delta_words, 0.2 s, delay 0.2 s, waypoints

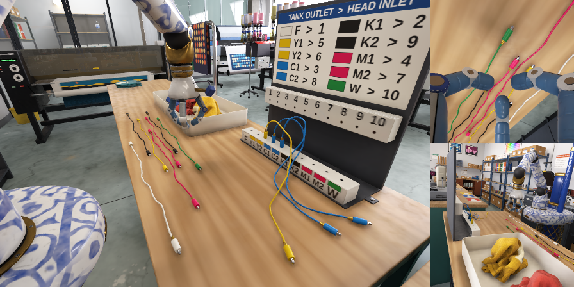R -91 231 604, 1 100 1, -87 1 -49, 24, tips 0 -19 133, 17 10 133, -17 10 133. Base. Camera 1190, -1 44 90, 100 3 0

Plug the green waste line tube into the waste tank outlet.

R right 0 tipaway 0 close 1t500499500i500499500m500500500 B499489500
